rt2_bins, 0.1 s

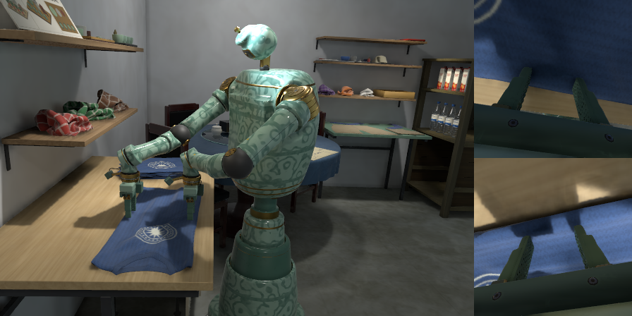R 547 -85 835, 1 1 -100, -46 -89 -2, 56. L 345 17 834, 0 0 -100, -45 -89 0, 56. Base. Camera 815 1195 1397, -47 -84 -26, -88 47 5

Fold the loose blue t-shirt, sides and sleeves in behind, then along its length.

0 128 128 126 128 128 128 126 128 128 126 128 128 128 124 128 128 128
